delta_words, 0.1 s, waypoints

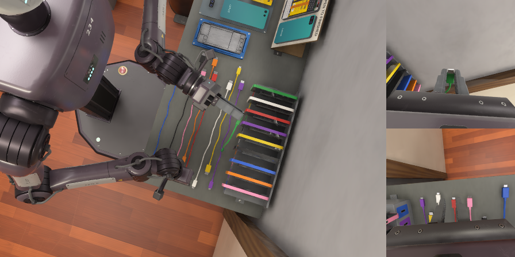R -50 1274 -39, 15 95 -26, -93 23 29, 21. L 111 965 139, 83 4 -56, -20 -92 -35, 16. Base. Camera 1334, 0 99 10, 100 0 0

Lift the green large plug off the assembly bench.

R right 1 tipaway 0 L left 7 up 23 near 17 tipnear 1 cw 1 tipright 5 close 16 B500500500
